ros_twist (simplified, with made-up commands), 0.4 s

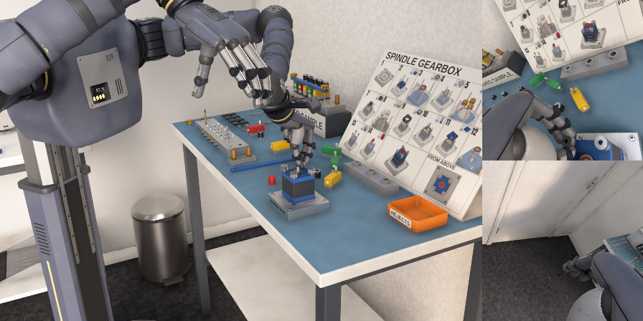R 559 -183 382, 0 0 -100, 100 0 0, 96, tips 15 -12 123, 21 106 124, 4 106 125, -13 107 122, -28 104 102. L 496 227 110, 1 0 -100, -15 -99 0, 6, tips 15 -35 124, 24 -57 126, 7 -57 125, -10 -43 56, -22 -41 51. Base. Camera 939 -806 575, -47 80 -38, 87 49 -5

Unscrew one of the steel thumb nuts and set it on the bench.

right_twist: {linear: {x: 0.000, y: 0.000, z: 0.000}, angular: {x: 0.00, y: 0.00, z: 0.00}}
right_gripper: {position: 0.096}
right_thumb: {thumb_x: 0.000, thumb_y: 0.000, thumb_z: 0.000}
right_index: {index_x: 0.000, index_y: 0.000, index_z: 0.000}
right_middle: {middle_x: 0.000, middle_y: 0.000, middle_z: 0.000}
right_ring: {ring_x: 0.000, ring_y: 0.000, ring_z: 0.000}
right_little: {little_x: 0.000, little_y: 0.000, little_z: 0.000}
left_twist: {linear: {x: 0.000, y: 0.001, z: 0.003}, angular: {x: 0.00, y: 0.01, z: -0.03}}
left_gripper: {position: 0.000}
left_thumb: {thumb_x: -0.004, thumb_y: 0.022, thumb_z: 0.006}
left_index: {index_x: 0.003, index_y: -0.010, index_z: 0.004}
left_middle: {middle_x: 0.002, middle_y: -0.008, middle_z: 0.004}
left_ring: {ring_x: 0.000, ring_y: 0.000, ring_z: 0.000}
left_little: {little_x: 0.000, little_y: 0.000, little_z: 0.000}
cmd_vel: {linear: {x: 0.000, y: 0.000}, angular: {z: 0.000}}
